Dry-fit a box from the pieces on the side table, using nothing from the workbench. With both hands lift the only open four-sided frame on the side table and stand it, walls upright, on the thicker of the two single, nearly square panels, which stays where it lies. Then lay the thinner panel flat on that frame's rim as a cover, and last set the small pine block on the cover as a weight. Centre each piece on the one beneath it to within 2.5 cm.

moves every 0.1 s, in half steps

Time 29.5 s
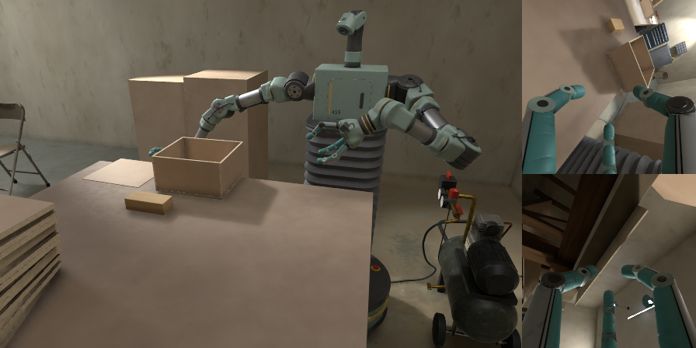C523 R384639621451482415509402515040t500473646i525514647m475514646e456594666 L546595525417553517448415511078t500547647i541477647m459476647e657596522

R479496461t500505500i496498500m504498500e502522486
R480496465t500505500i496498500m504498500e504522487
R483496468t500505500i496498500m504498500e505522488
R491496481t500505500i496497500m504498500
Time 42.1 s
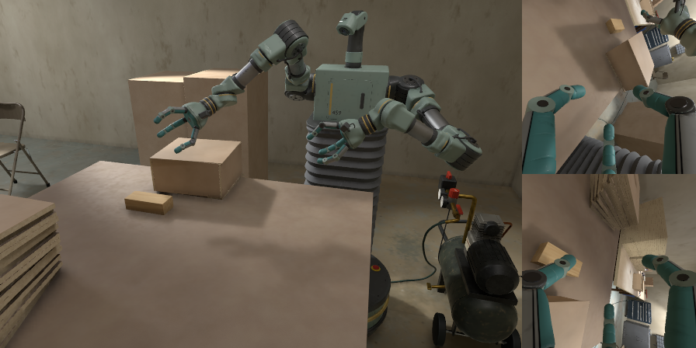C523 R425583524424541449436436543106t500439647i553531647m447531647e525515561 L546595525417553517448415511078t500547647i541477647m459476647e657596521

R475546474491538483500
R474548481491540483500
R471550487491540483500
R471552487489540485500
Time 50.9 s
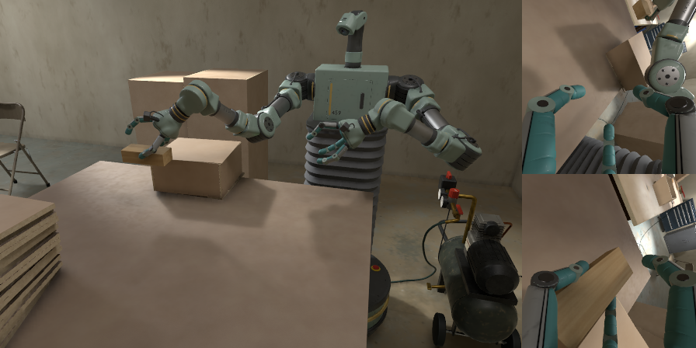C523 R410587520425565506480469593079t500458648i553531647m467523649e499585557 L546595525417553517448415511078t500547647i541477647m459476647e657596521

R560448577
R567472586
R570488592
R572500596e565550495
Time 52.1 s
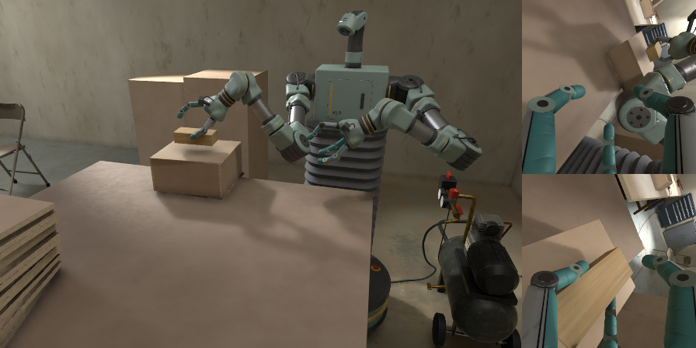C523 R441587560425566505479469593079t500458648i553531647m467523649e529602554 L546595525417553517448415511078t500547647i541477647m459476647e657596521

R509502514
hold
hold
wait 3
R500496500
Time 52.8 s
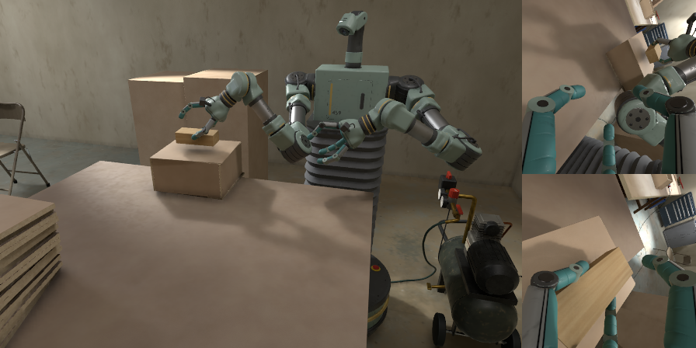C523 R441588561425566506479468593079t500458648i553531647m467523649e530602554 L546595525417553517448415511078t500547647i541477647m459476647e657596521

hold
hold
hold
R500498503
R500508503
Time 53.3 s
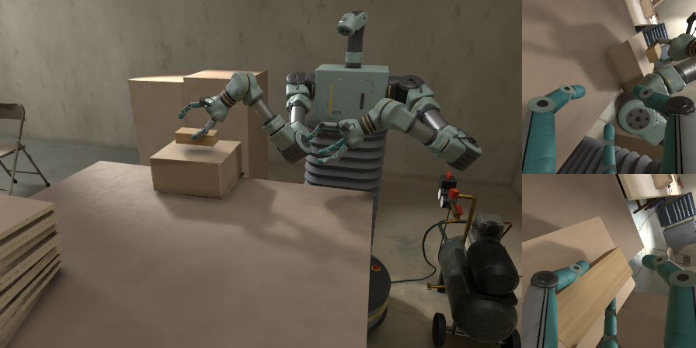C523 R441588561425566506479468593079t500458648i553531647m467523649e530602554 L546595525417553517448415511078t500547647i541477647m459476647e657596521

R502520504
R502526504
R502522504
R502518504
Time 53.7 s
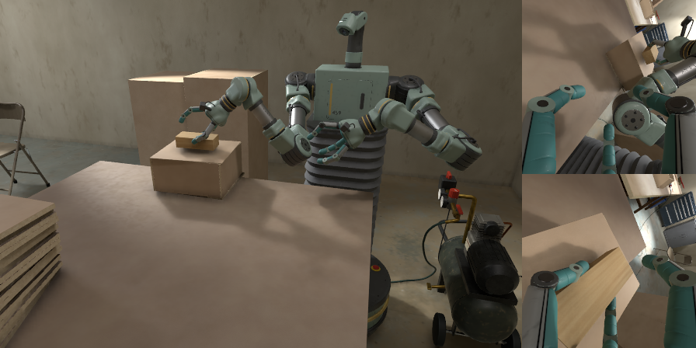C523 R441592561425566506479468593079t500458648i553531647m467523649e531606556 L546595525417553517448415511078t500547647i541477647m459476647e657596521

R502514504
R500510503
hold
hold
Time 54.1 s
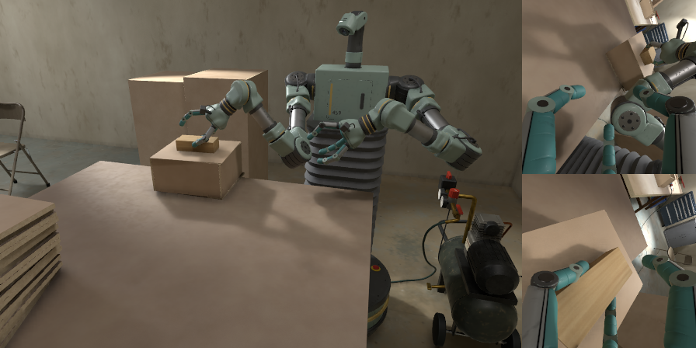C523 R441595561425566506479468593079t500458648i553531647m467523649e531609557 L546595525417553517448415511078t500547647i541477647m459476647e657596521

hold
Rt500500499m504496499
Rt500499500m500500501
Rt500499500i501501500m499501500
Rt500498500i503502500m497502500
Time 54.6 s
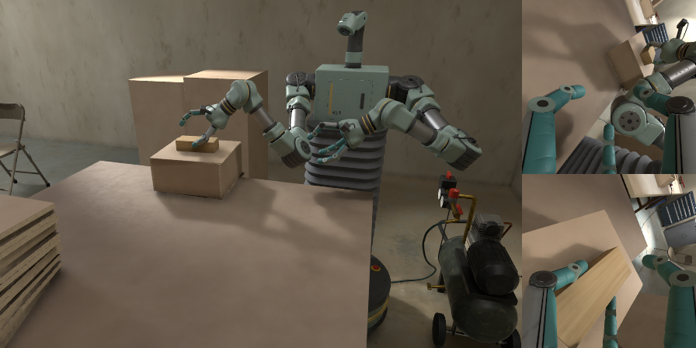C523 R441594561425566506479468593082t500456648i553531647m466524649e531609557 L546595525417553517448415511078t500547647i541477647m459476647e657596521

Rt500497500i504502500m496502499
Rt500489499i507504500m490504498
Rt500483499i513507500m481508498
Rt500479499i514508500m478510498
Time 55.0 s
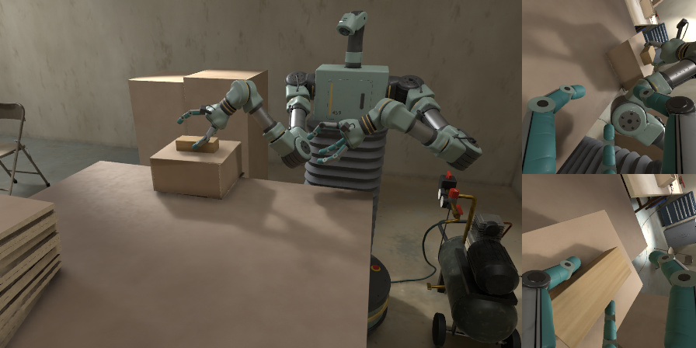C523 R441594561425566506479468593110t500442647i565537647m452530648e531609557 L546595525417553517448415511078t500547647i541477647m459476647e657596521

Rt500486499m485507498
Ri503502500m493503499
Rt500499500i498499500
Ri496498500
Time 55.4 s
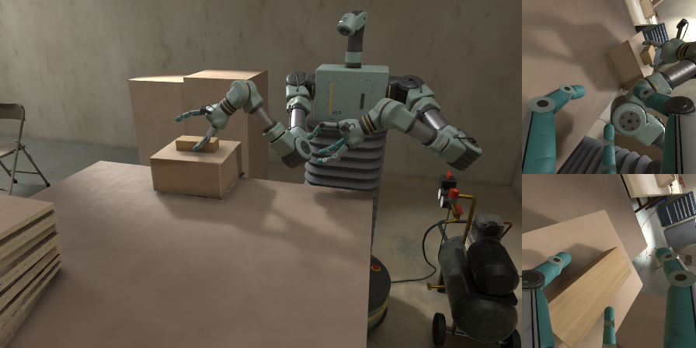C523 R441594561425566506479468593128t500432647i569540647m441534647e531609557 L546595525417553517448415511078t500547647i541477647m459476647e657596521

Ri495497500
Ri495497500
Ri495497500
Ri495497500
R503486503i496497500
R506466503
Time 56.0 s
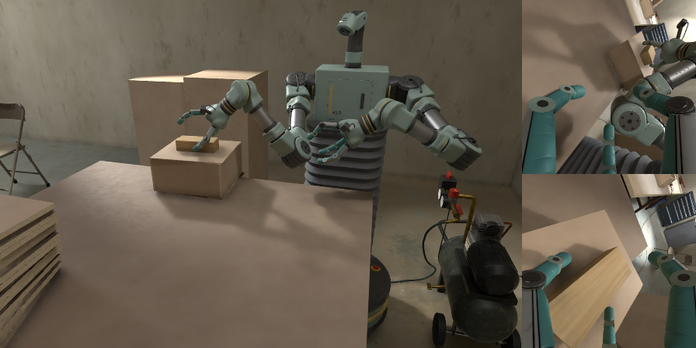C523 R441594561425566506479468593121t500432647i560535647m441535647e531608557 L546595525417553517448415511078t500547647i541477647m459476647e657596521

R510444501
R511428500
R518418495e505434472
R526412489
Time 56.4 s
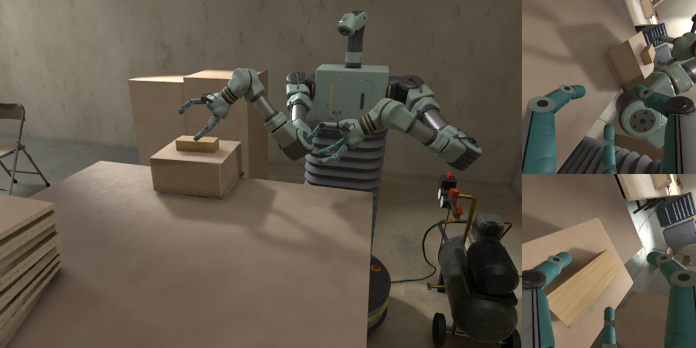C523 R443583560425566505479468593120t500432647i559534647m441535647e532598552 L546595525417553517448415511078t500547647i541477647m459476647e657596521

R537412480
R544414473
R544424473
R536438479
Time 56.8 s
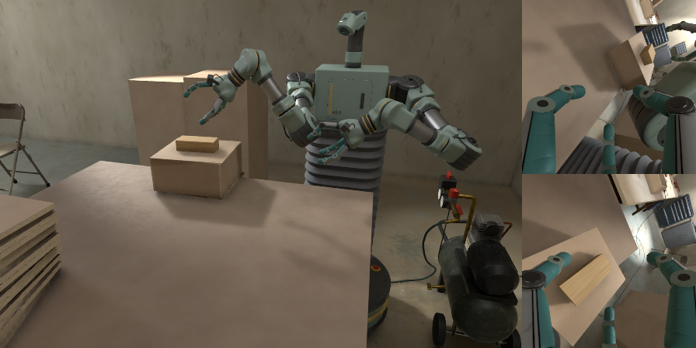C523 R450568556425566505479468593120t500432647i559534647m441535647e537584548 L546595525417553517448415511078t500547647i541477647m459476647e657596521

R524460486
R510478495
R503492500
hold
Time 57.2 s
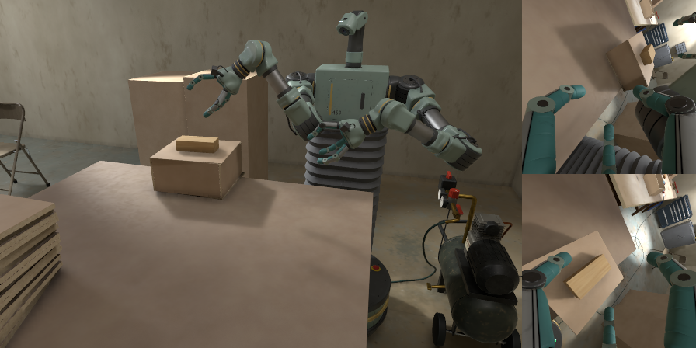C523 R453563554425566506479468593120t500432647i559534647m441535647e540579547 L546595525417553517448415511078t500547647i541477647m459476647e657596521

hold
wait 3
R499500504
hold
hold
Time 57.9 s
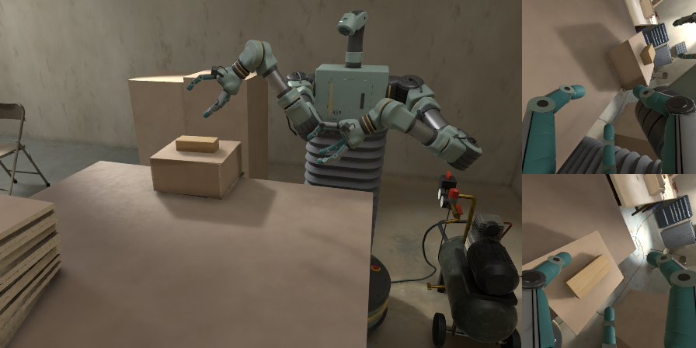C523 R453563554425566506479468593120t500432647i559534647m441535647e540580547 L546595525417553517448415511078t500547647i541477647m459476647e657596521

hold
R500498503
hold
hold
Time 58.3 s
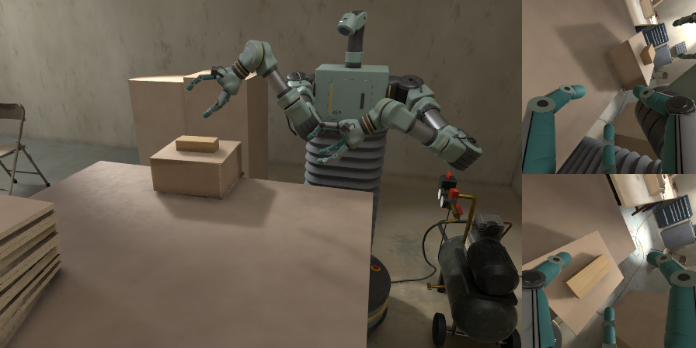C523 R453563554425566506479468593120t500432647i559534647m441535647e540580547 L546595525417553517448415511078t500547647i541477647m459476647e657596521

hold
hold
hold
hold
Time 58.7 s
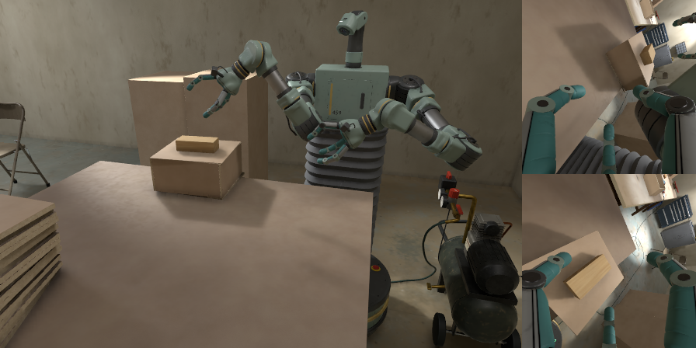C523 R453563554425566506479468593120t500432647i559534647m441535647e540580547 L546595525417553517448415511078t500547647i541477647m459476647e657596521

done
